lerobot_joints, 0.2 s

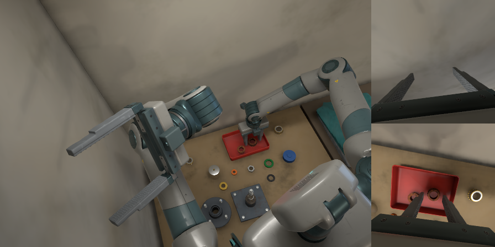R joints 80 34 -119 95 -104 56 -101, 573 -213 37, 0 0 -100, -18 -98 0, 61. L joints 91 0 -26 125 -111 -83 -166, 238 322 946, -36 88 30, -60 3 -80, 128. Torso joints 856. Camera -9 212 1379, 53 -12 -84, -45 -88 -16
{"right_j1.pos": 79.9, "right_j2.pos": 34.0, "right_j3.pos": -119.4, "right_j4.pos": 95.3, "right_j5.pos": -104.3, "right_j6.pos": 56.3, "right_j7.pos": -101.5, "right_grip.pos": 48, "left_j1.pos": 91.0, "left_j2.pos": -0.4, "left_j3.pos": -25.7, "left_j4.pos": 125.3, "left_j5.pos": -111.2, "left_j6.pos": -82.7, "left_j7.pos": -166.0, "left_grip.pos": 100, "t1.pos": 856.4}

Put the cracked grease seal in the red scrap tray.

{"right_j1.pos": 83.1, "right_j2.pos": 34.5, "right_j3.pos": -119.7, "right_j4.pos": 103.3, "right_j5.pos": -105.5, "right_j6.pos": 59.0, "right_j7.pos": -94.8, "right_grip.pos": 48, "left_j1.pos": 90.8, "left_j2.pos": -0.4, "left_j3.pos": -25.7, "left_j4.pos": 125.4, "left_j5.pos": -111.2, "left_j6.pos": -82.7, "left_j7.pos": -166.0, "left_grip.pos": 100, "t1.pos": 857.5}
